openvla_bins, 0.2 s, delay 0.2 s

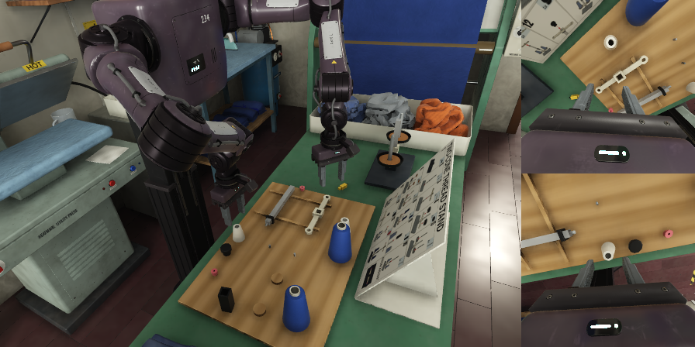R -75 123 981, 9 82 57, -57 51 -64, 52. L 213 17 995, 10 82 57, -93 27 -23, 52. Base. Camera 756, -9 -82 -57

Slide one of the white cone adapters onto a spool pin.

130 128 128 128 128 129 122 130 128 129 128 128 129 121 129 129 128
